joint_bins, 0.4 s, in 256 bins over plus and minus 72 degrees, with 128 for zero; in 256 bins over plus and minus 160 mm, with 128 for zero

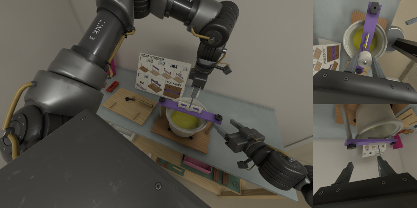R joints 84 40 -121 133 17 -44 -105, 484 -45 279, 59 71 -39, -77 64 0, 71. L joints 119 15 -117 99 -67 24 97, 529 130 335, 1 0 -100, -97 -23 -1, 37. Torso joints 879. Base. Head 37 51. Camera 111 45 719, 51 38 -78, 60 -80 0

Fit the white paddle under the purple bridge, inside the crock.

128 128 128 128 128 128 128 164 114 127 123 128 135 113 130 0 127 128 128 128 128 128
